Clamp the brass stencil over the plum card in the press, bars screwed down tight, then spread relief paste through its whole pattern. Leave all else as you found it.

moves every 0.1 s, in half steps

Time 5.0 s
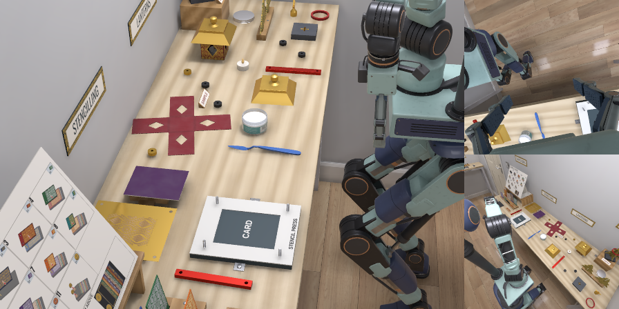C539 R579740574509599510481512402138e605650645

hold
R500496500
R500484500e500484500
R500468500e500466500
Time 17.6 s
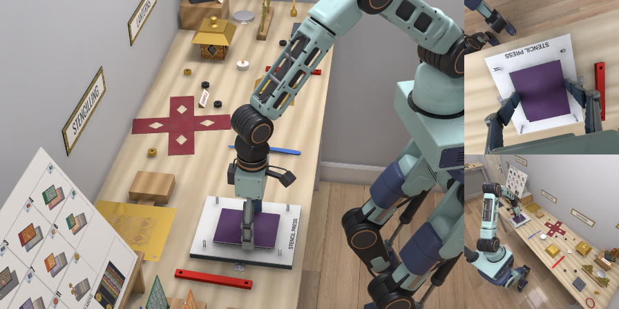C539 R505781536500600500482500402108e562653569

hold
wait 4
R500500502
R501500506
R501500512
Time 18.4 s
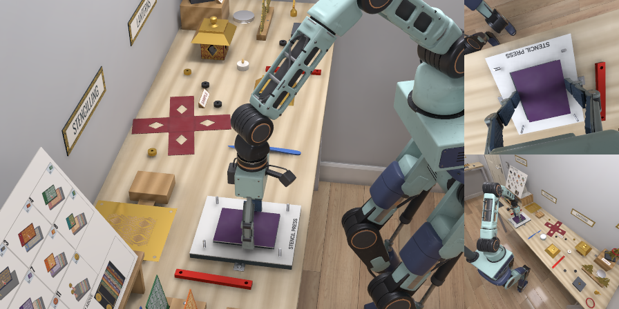C539 R505781536500600500482500402108e562653570

R501500512
hold
R500502500
R500504500
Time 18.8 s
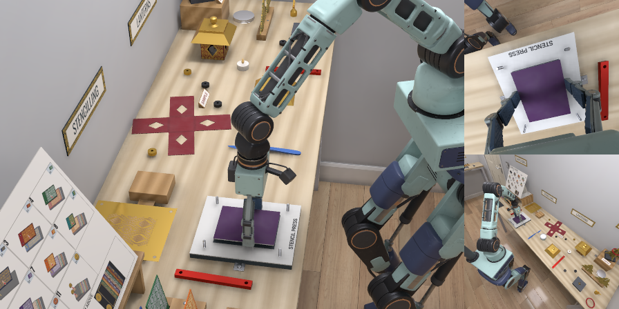C539 R505781538500600500482500402108e562652571

R500506500
R500508500
R500506500
R500504500
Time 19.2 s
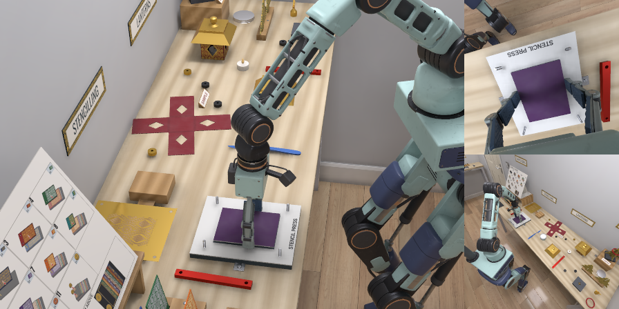C539 R505782538500600500482500402108e561653570

R500504500
hold
hold
hold
R500500500500500500505
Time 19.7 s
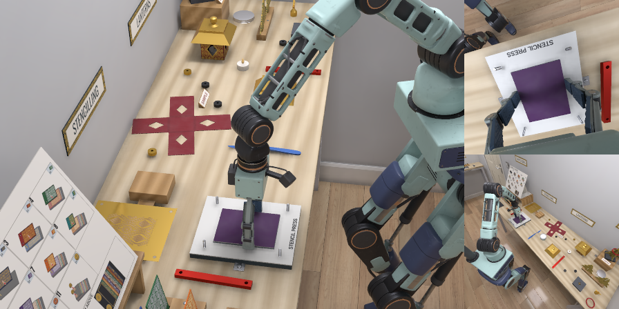C539 R505783538500600500482500402108e561653570

hold
hold
hold
R498492500
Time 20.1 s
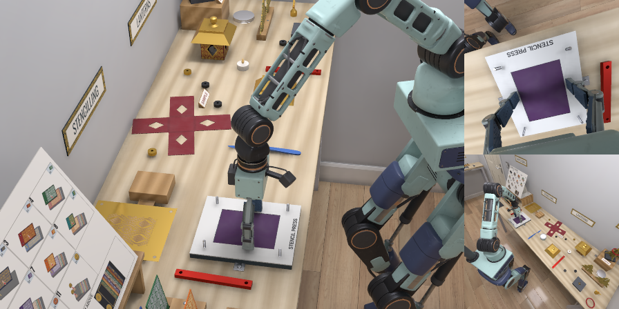C539 R505783538500600500482500402113e561653570

R492472503
R484456504500500500495
R478456505
R476468505
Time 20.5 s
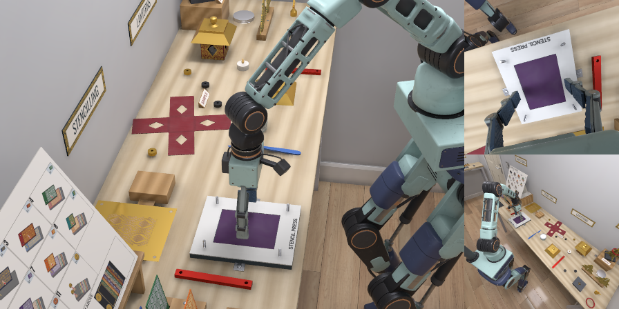C539 R502774539500600500482500402108e562651572

R484484504
hold
hold
hold
hold
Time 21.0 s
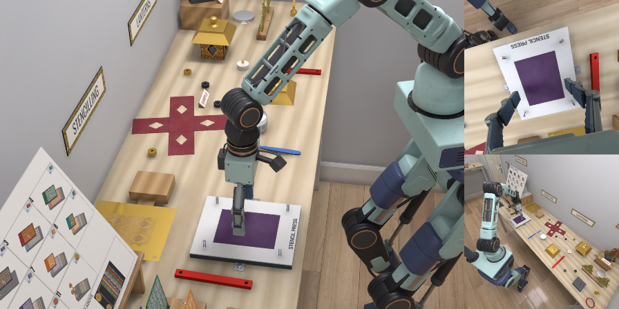C539 R500773539500600500482500402108e562651573

R492500499491512505490
R479498496479526511472
R469492496470540516500
R461490493464550522462
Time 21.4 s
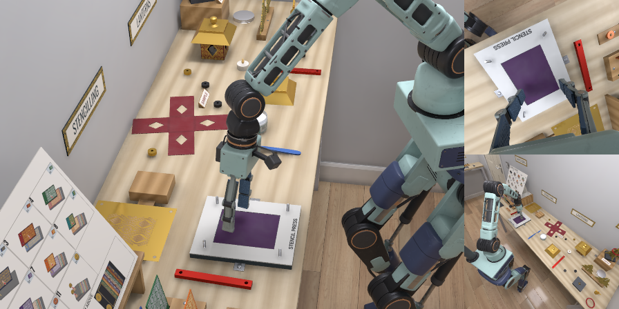C539 R495772538489598484461481410078e563648577

R455490493463558527500
R453490493463562527467
R451490492467564530500
R449494492472566532464
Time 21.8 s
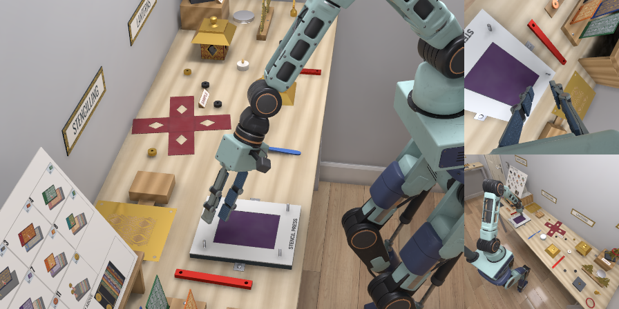C539 R485771536458587472433450445035e565644583

R448500490474566535500
R449506492478566539500
R451514496485564542500
R455520495489562546500
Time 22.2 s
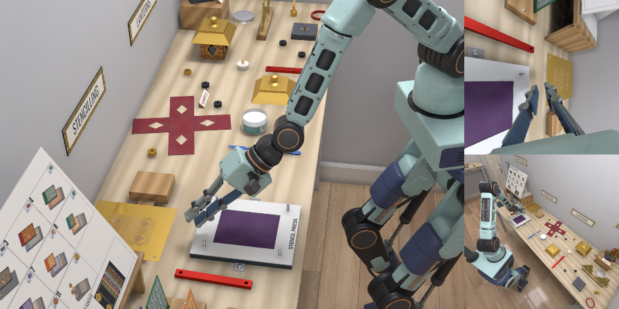C539 R474772535426566489435425489018e565650569

R464528498495554545500
R474532499499546542500
R484528498502532532500
R494524497502518520500
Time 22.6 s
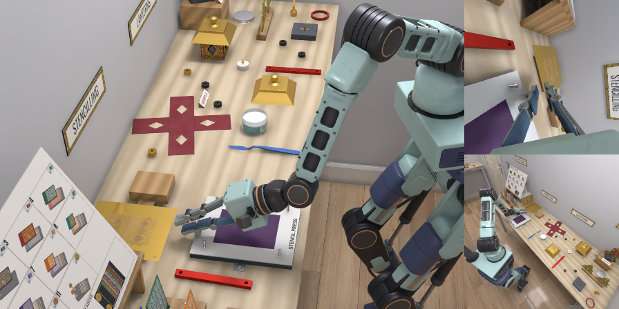C539 R468778535411544514456410506018e564668550

R498514498501508510500
R498508498501504506500
hold
R500502498
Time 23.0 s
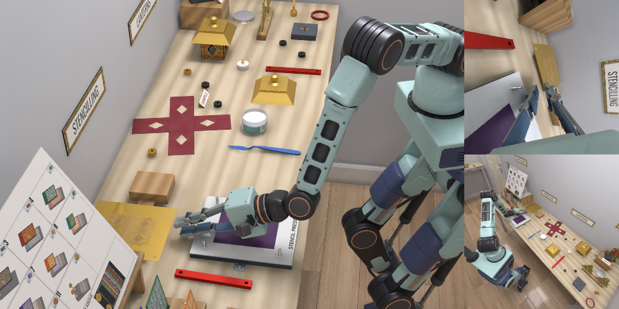C539 R468780535410541516460409507018e563673547

hold
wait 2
R482506504
R464510506
R457510509
